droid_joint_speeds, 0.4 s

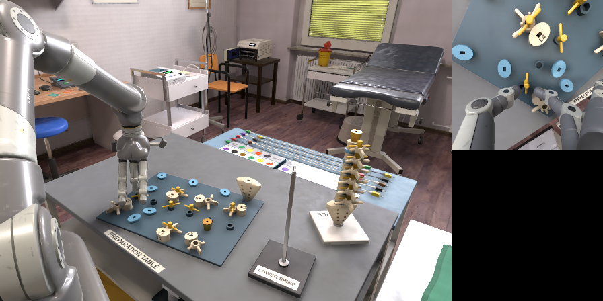R joints -81 49 -37 90 15 65 133, 395 489 847, -3 -4 -100, -46 -89 5, 25, tips 0 -25 175, 30 125 157, 0 23 178, -30 123 159. Torso joints 719. Base. Camera 111 -409 1405, 52 74 -43, 82 -57 1

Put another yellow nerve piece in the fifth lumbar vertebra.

[0.03, 0.08, 0.04, 0.00, 0.07, -0.09, 0.00, 0.88, 0.000, 0.009, 0.000, 0.000, 0.000, 0.000, 0.000, -0.009, 0.000, 0.000, 0.000, 0.000, 0.000, 0.000, 0.000, 0.000]
